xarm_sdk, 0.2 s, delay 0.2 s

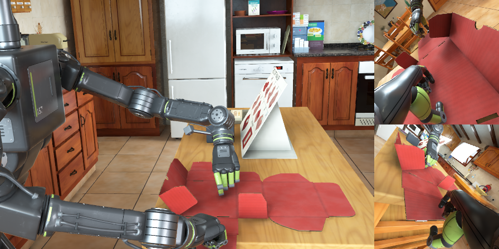R 522 -263 -3, 20 31 -93, 51 78 36, 28, tips 16 17 107, 16 77 108, 6 43 74, -10 40 66, -22 39 60. L 561 47 -1, 2 -1 -100, -2 100 -1, 29, tips 15 -16 107, 16 -78 108, 6 -44 75, -10 -40 66, -21 -39 60. Base. Camera 545 -1081 518, -6 96 -27, 100 5 -4
right.set_servo_cartesian([521.9, -262.9, -2.7, 158.6, -0.3, 146.7])
right.set_gripper_position(250)
right.move_thumb(16.0, 17.0, 106.5)
right.move_index(16.1, 77.1, 107.6)
right.move_middle(6.1, 43.3, 74.2)
right.move_ring(-9.8, 39.7, 66.1)
right.move_little(-21.6, 38.9, 59.7)
left.set_servo_cartesian([561.0, 46.9, -0.7, -179.5, 1.2, -179.0])
left.set_gripper_position(260)
left.move_thumb(15.4, -16.2, 106.9)
left.move_index(16.0, -77.6, 107.6)
left.move_middle(6.0, -43.5, 74.6)
left.move_ring(-9.9, -40.2, 65.9)
left.move_little(-21.1, -38.7, 59.9)
base.move(0.0, 0.0, 0.0)

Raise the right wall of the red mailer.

right.set_servo_cartesian([524.7, -239.9, -5.3, 155.1, -0.4, 146.7])
right.move_thumb(16.5, 15.9, 106.7)
right.move_index(16.0, 77.6, 107.9)
right.move_middle(6.1, 43.3, 74.3)
right.move_little(-21.4, 38.9, 59.8)
left.set_servo_cartesian([558.4, 48.2, -19.1, -179.6, 0.4, -179.4])
left.set_gripper_position(276)
left.move_thumb(13.4, -15.3, 108.9)
left.move_index(15.9, -78.8, 109.4)
left.move_middle(6.1, -43.5, 74.5)
left.move_ring(-10.0, -40.4, 66.4)
left.move_little(-20.9, -38.7, 59.9)
base.move(0.0, -0.1, 0.0)
